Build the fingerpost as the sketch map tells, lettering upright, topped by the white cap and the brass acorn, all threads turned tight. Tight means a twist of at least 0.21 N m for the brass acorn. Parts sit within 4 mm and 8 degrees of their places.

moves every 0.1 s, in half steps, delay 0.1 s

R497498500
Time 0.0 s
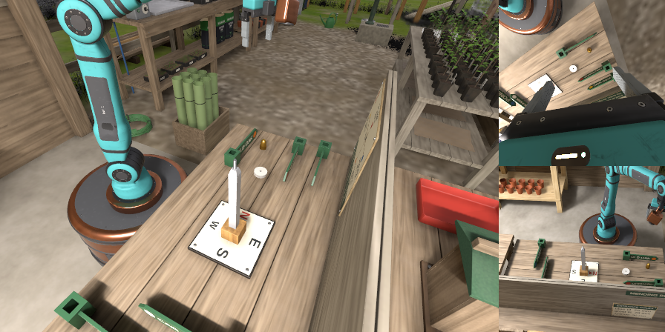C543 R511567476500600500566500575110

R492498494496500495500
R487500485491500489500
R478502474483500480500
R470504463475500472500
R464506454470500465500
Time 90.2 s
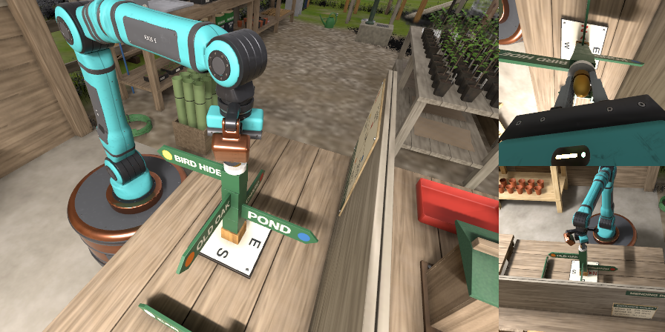C543 R498599360500600500599500485029

R499498504500644500500
R500498504500644500500
R500498503500642500500
R500498503500642500500
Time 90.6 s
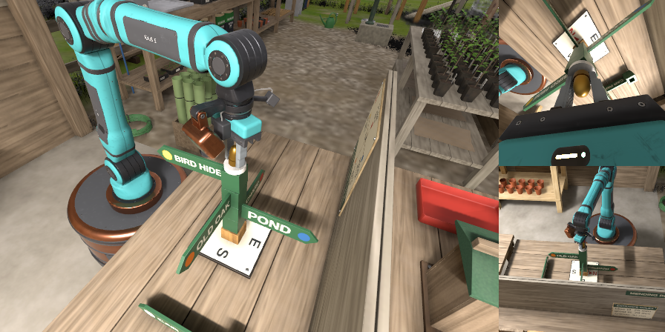C543 R498600360500600500559500419029

R500498504500642500500
R501498504500644500500
R499498504500620500500
R500498502500578500500
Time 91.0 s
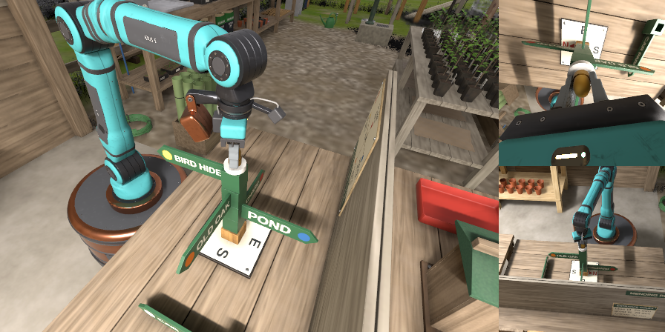C543 R498600360500600500485500401029

R500498502500538500500
hold
hold
hold
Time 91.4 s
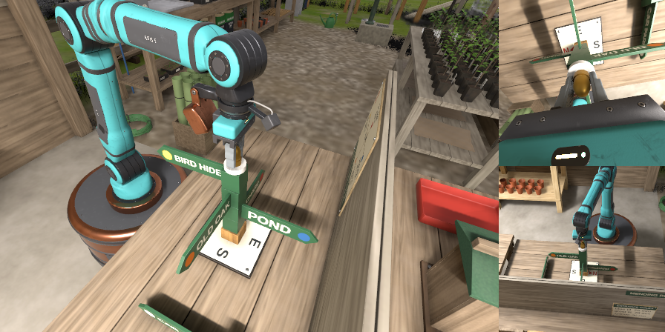C543 R498600360500600500461500408029

R501498502500498500511
hold
hold
hold
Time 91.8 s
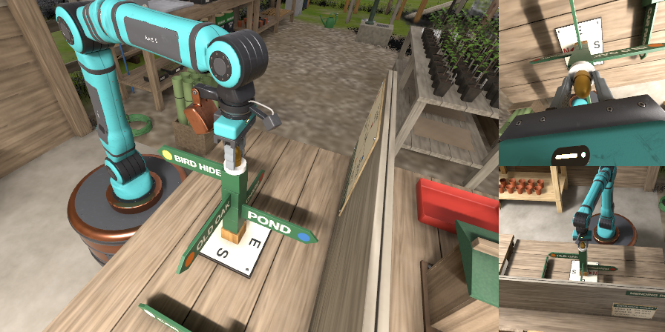C543 R498600360500600500462500408040

R496496502500492500500
R496498502500456500500
R498498501500414500500
R498498501500380500500
R498498502500364500500
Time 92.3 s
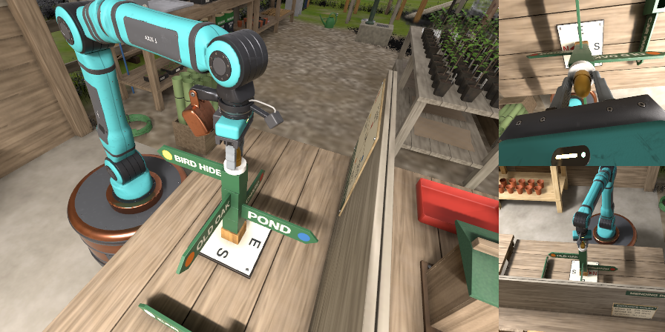C543 R498600360499600500478500402040

R498496502500358500500
R498496502500356500500
R499496502500356500500
R499498502500356500500
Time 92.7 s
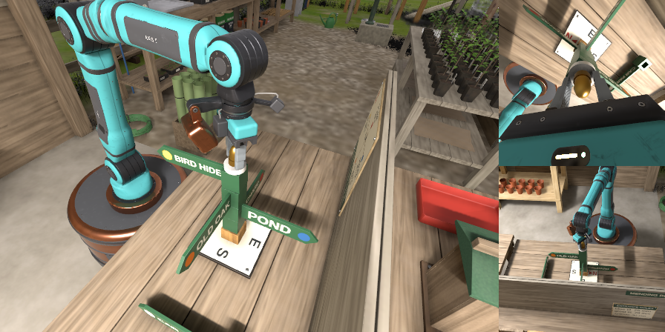C543 R498600360499600500551500414040

R499498501500358500500
R498498501500358500500
R498498501500358500500
R498498500500356498500
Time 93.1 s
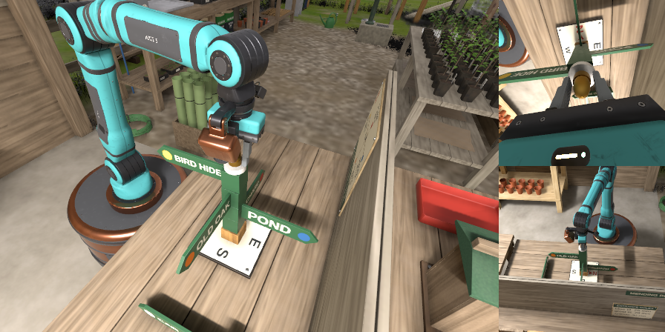C543 R498600360499600500597501475040

R498496500500356498500
R498496500500356498500
R497496501500356500500
R499498502500356500500
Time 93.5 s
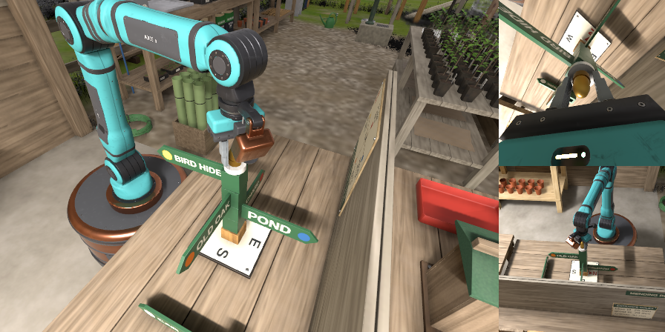C543 R498599360500600499586500551040

R499498501500356500500
R498498501500358500500
R498498501500358500500
R498496500500358500500
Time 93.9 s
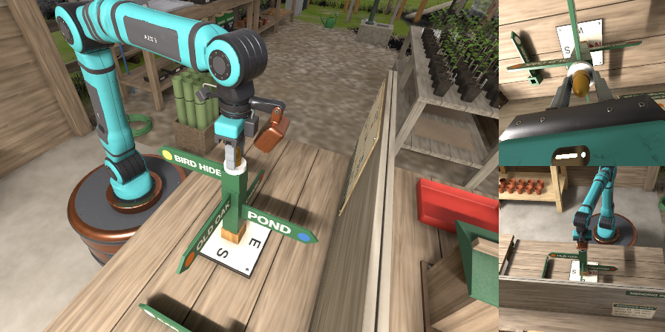C543 R498599360500600499524500597040

R498496500500356500500
R498496502500356500500
R499498502500356500500
R499498502502356501500
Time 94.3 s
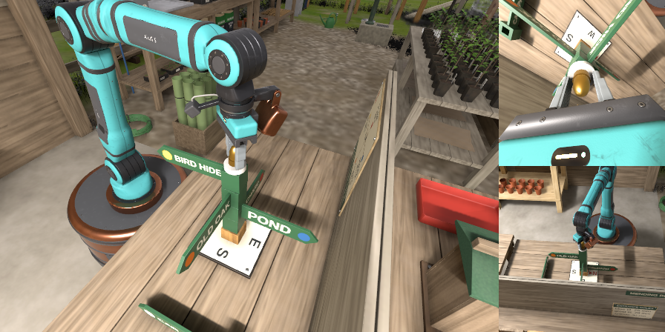C543 R498599360500600500449501586040

R499498501501356501500
R498498501500358500500
R498496501500358500500
R498496500500364500500
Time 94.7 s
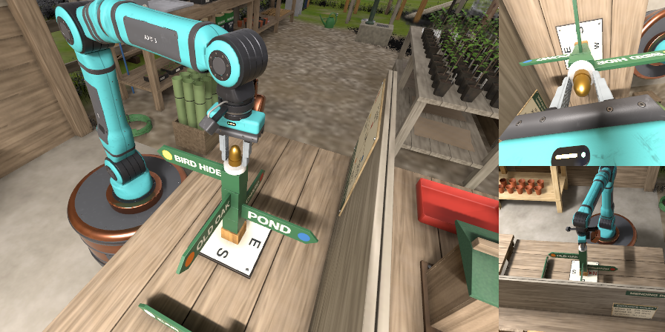C543 R498599360500600500403500524040

R498496500500400500500
R500498500500442500500
hold
R499498502500494500482
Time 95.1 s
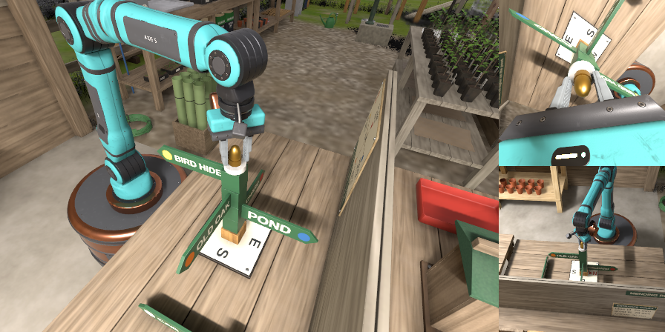C543 R498599360500600500407500464040

hold
hold
hold
R499498502500508500500
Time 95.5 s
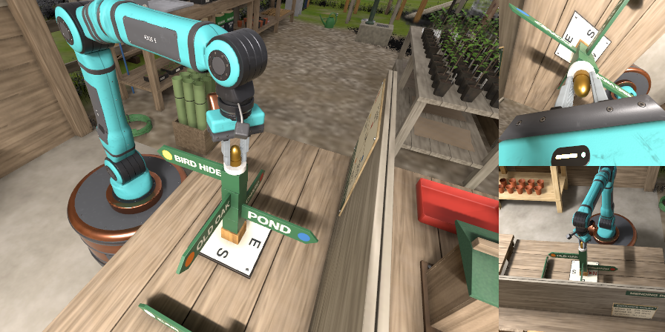C543 R498599360500600500408500462029

R499498502500544500492
R499498502500588500500
R499498502500622500500
R500498502500638500500
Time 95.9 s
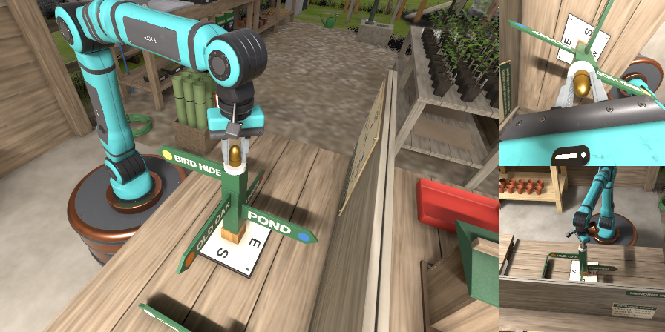C543 R498599360500600500401500486029

R500498502500644500500
R500498502500644500500
R501498502500646500500
R501498502500644500500
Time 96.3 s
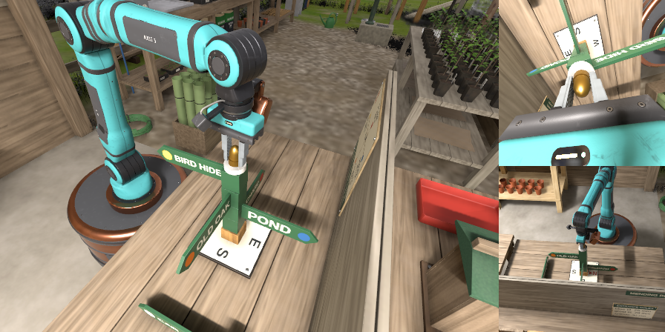C543 R498599360500600500419500559029

R500498503500646500500
R500498503500646500500
R501498503500646500500
R501498502500644500500
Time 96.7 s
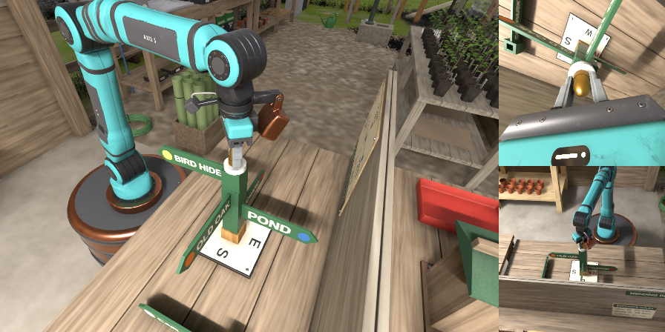C543 R498599360500600500485500599029

R500498502500644500500
R500498502500644500500
R501498502500646500500
R501498502500646500500
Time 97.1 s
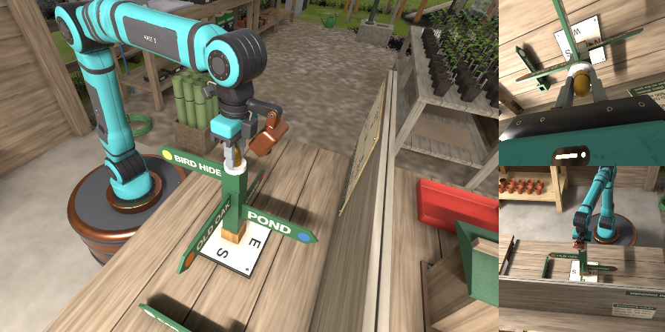C543 R498599360500600500559500581029

R501498501500646500500
R500498503500646500500
R501498503500646500500
R500498502500646500500
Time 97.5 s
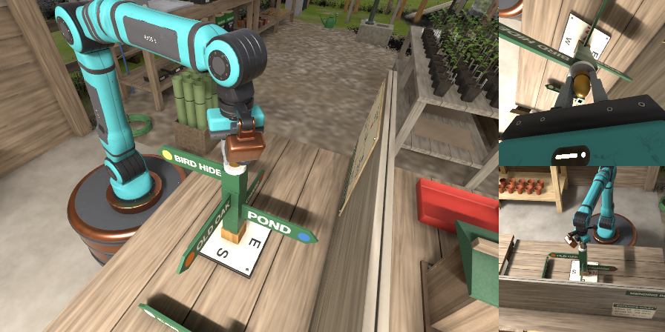C543 R498599360500600500599500515029

R500498502500644500500
R500498502500644500500
R501498502500644500500
R499498503500646500500
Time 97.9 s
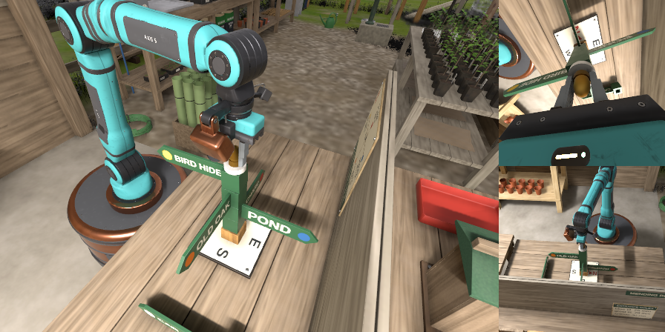C543 R498599360500600500581500441029

R500498503500646500500
R500498503500646500500
R499498502500644500500
R500498502500636500500
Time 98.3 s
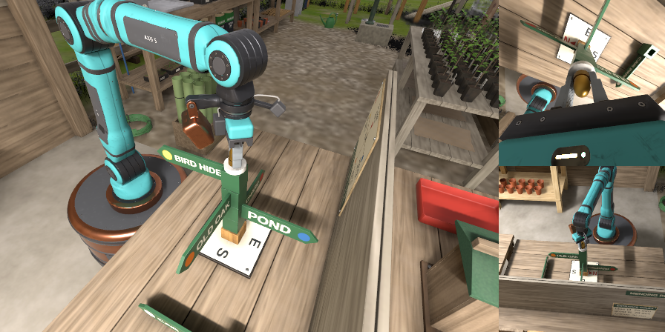C543 R498600360500600500515500401029

R500498502500600500500
R500498502500558500500
hold
hold
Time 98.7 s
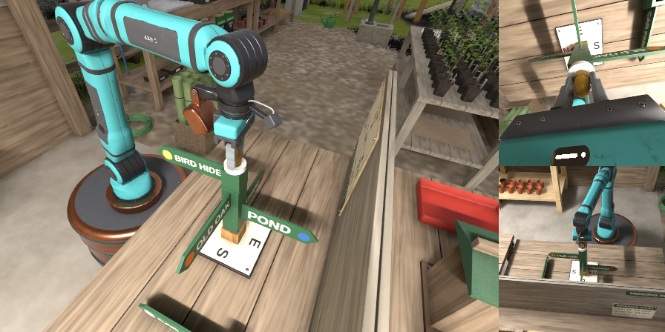C543 R498600360500600500463500407029

hold
hold
R499498503500500500511
hold
hold
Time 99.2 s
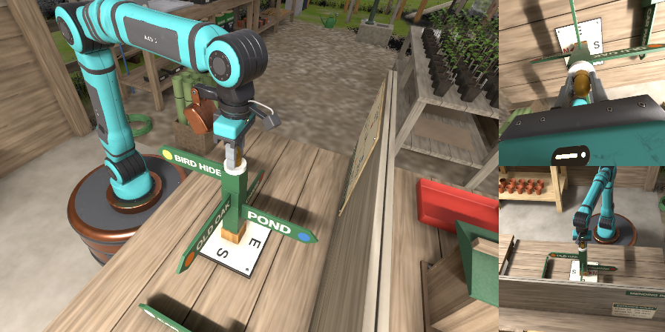C543 R498600360500600500462500408035

hold
R498496501500478500500
R498496501500436500500
R498498501500394500500
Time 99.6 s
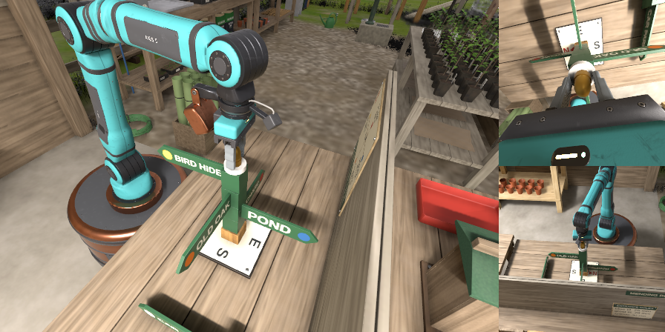C543 R498600360500600500466500406040

R498498501500368500500
R498498502500360500500
R498498502500358500500
R500498502500358500500
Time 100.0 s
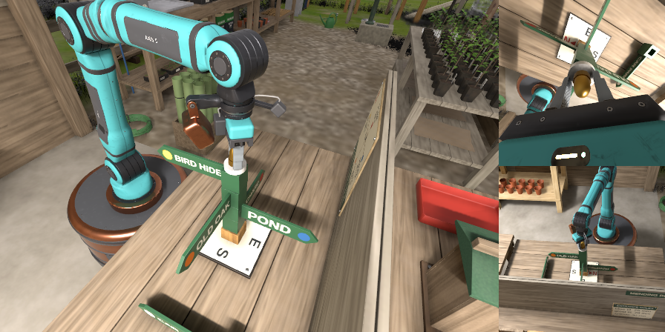C543 R498600360499600500534500406040

R497498501500356500500
R499498502500356500500
R499496501500356500500
R498496501500356500500
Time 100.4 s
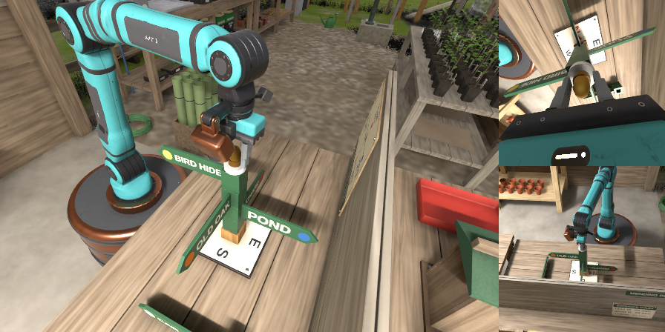C543 R498600360499600500590501457040

R498496501499358498500
R498498500500358498500
R498498502500358498500
R498498501500356500500
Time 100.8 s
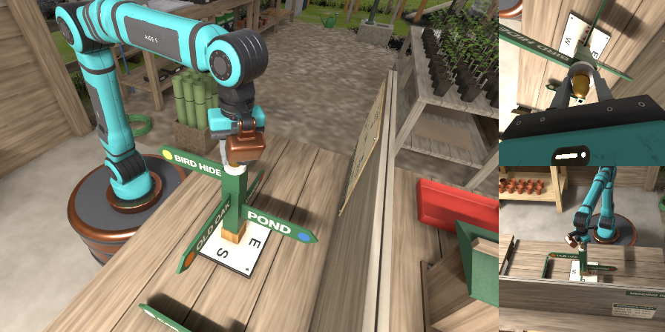C543 R498599360500600500594500533040

R497498501500356500500
R497498500500356500500
R499498501500356500500
R498498501500356500500
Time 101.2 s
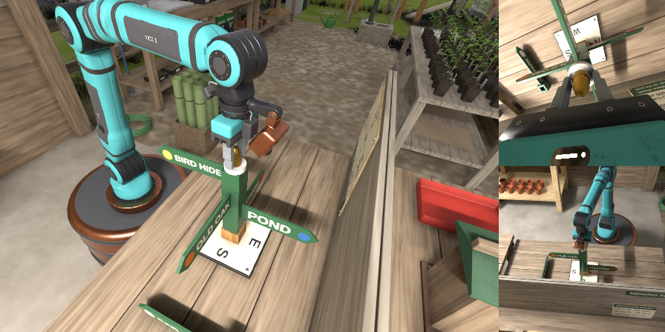C543 R498600360500600500543500590040

R499498503500356500500
R498496502500358500500
R498496502500358500500
R498496501500358500500
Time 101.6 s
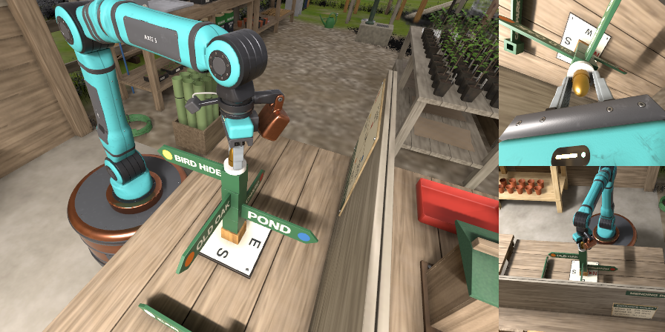C543 R498600360500600500467501594040

R497498501500356500500
R497498500502356501500
R499498501501356501500
R498498501500356500500
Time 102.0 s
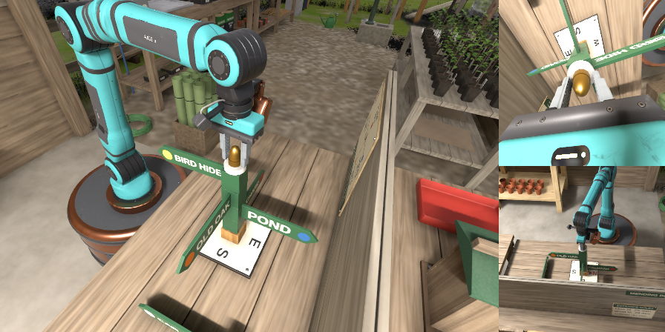C543 R498599360500600500410500543040

R498498501500356500500
R498498500500380500500
R498498500500422500500
hold
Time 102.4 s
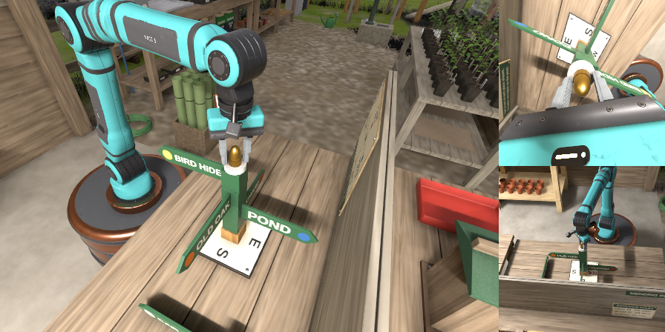C543 R498600360500600500404500471040

hold
R499496502500498500482
hold
hold
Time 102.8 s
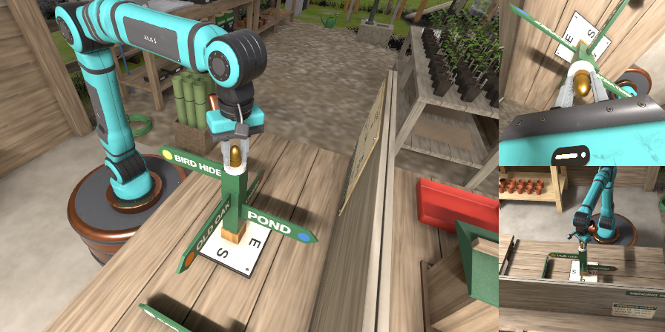C543 R498600360500600500408500462029

hold
R499498502500524500500
R499498502500566500492
R499498502500606500500
R499498502500632500500
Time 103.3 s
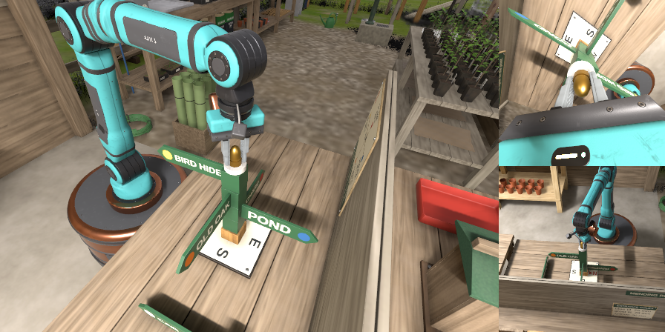C543 R498600360500600500404500471029

R500498502500640500500
R500498502500644500500
R499498502500644500500
R499498503500644500500
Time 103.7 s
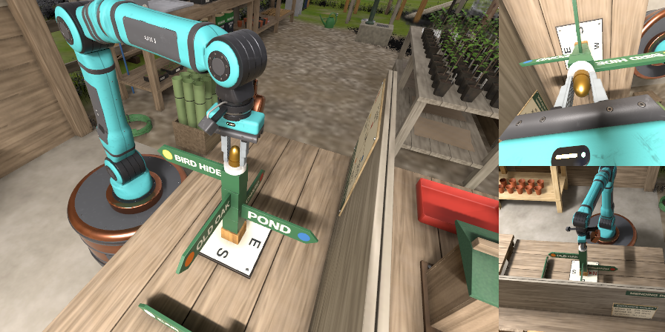C543 R498600360500600500410500543029

R500498503500644500500
R500498503500644500500
R499498502500644500500
R499498502500644500500
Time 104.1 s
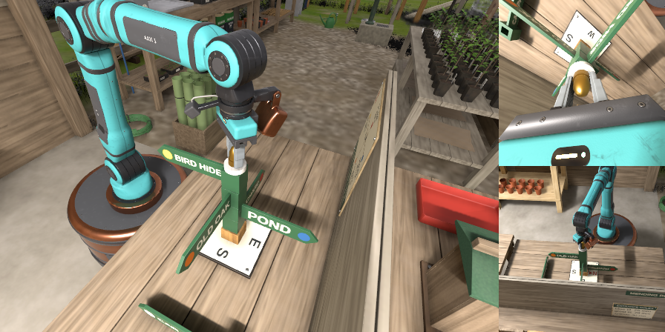C543 R498600360500600500467500594029

R500498502500644500500
R498498502500644500500
R499498502500644500500
R499498503500644500500
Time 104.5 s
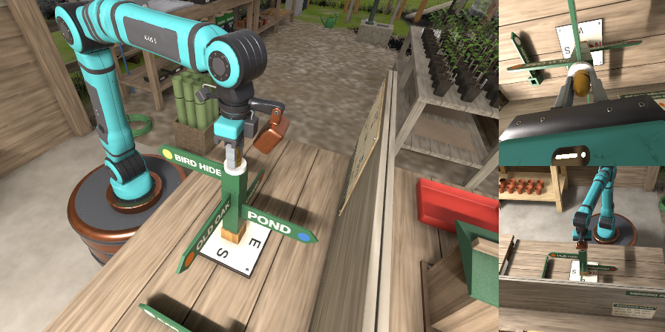C543 R498600360500600500543500590029

R500498503500644500500
R499498504500644500500
R498498503500644500500
R499498504500642500500
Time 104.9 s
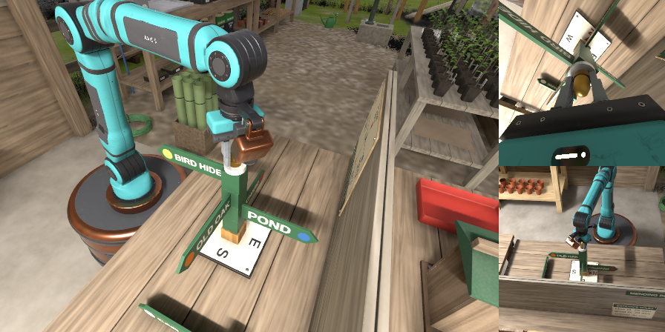C543 R498600360500600500594500533029

R499498504500642500500
R500498504500644500500
R499498504500644500500
R499498503500644500500
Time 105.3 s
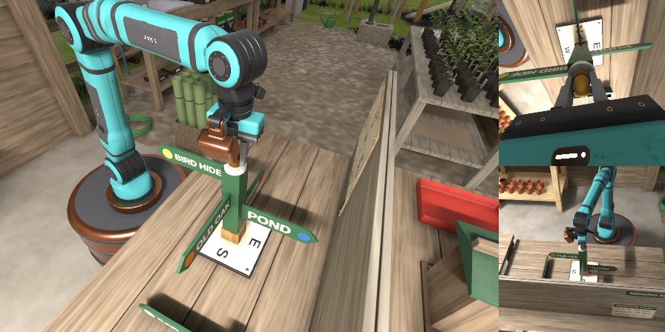C543 R498600360500600500590500457029

R500498503500644500500
R500498503500644500500
R501498503500644500500
R501498504500644500500
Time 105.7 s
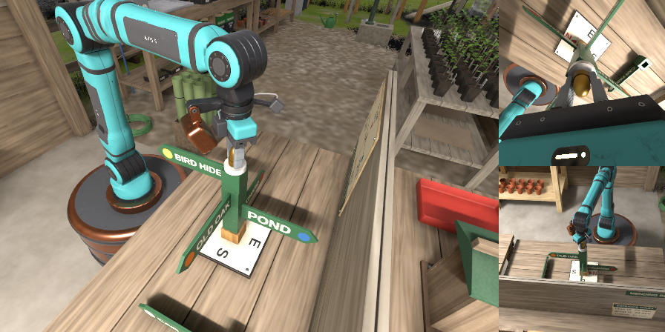C543 R498600360500600500533500406029

R499498504500620500500
R500498504500578500500
hold
R499498503500512500500
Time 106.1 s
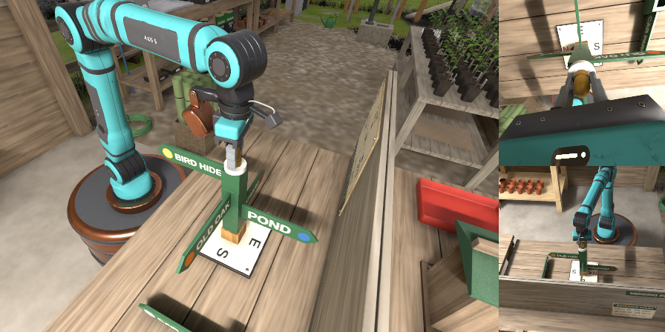C543 R498600360500600500466500406029

hold
hold
R499498503500500500511
hold
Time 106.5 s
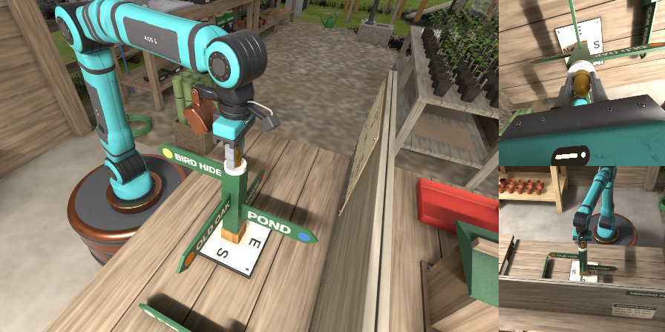C543 R498600360500600500460500408029

hold
hold
R498496501500492500500
R498496501500456500500
